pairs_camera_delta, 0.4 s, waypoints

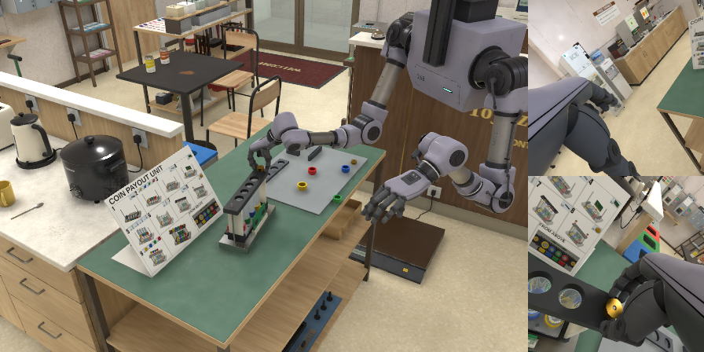R -13 -33 1760, 4 84 54, -84 -27 48, 35, tips 15 21 125, 23 72 126, 5 72 125, -12 42 61, -27 39 56. L 314 98 1230, -30 86 42, 86 4 51, 96, tips 15 12 123, 26 -105 124, 5 -106 125, -16 -106 122, -40 -102 103. Base. Camera 1116, -3 -84 -53

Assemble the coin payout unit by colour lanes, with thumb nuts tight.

R: position x=+0 y=-1 z=+0 rotation rx=-1.7 ry=-40.6 rz=-25.7 grip=+1 thumb thumb_x=+0 thumb_y=+0 thumb_z=+0 index index_x=+1 index_y=+0 index_z=+0 middle middle_x=+0 middle_y=+0 middle_z=+0 ring ring_x=+0 ring_y=-2 ring_z=+4 little little_x=+0 little_y=-1 little_z=+4 | L: position x=+0 y=+0 z=+0 rotation rx=-0.1 ry=+0.0 rz=+0.0 | base forward=+0 left=+0 turn_left=+0.0
